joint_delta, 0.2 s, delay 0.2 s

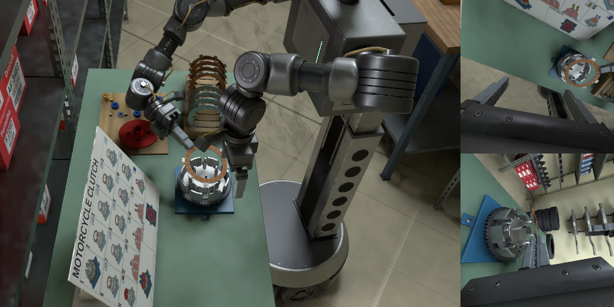R joints 83 -5 -131 51 35 62 -174, 502 160 147, -56 77 -29, -17 24 96, 2. L joints -30 137 33 116 -64 31 149, 447 390 293, 0 0 -100, 0 -100 0, 110. Torso joints 778. Camera 695 1061 1151, -22 -63 -74, -97 23 9

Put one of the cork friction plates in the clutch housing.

R445480491427522527499498 L500500500501500500500500
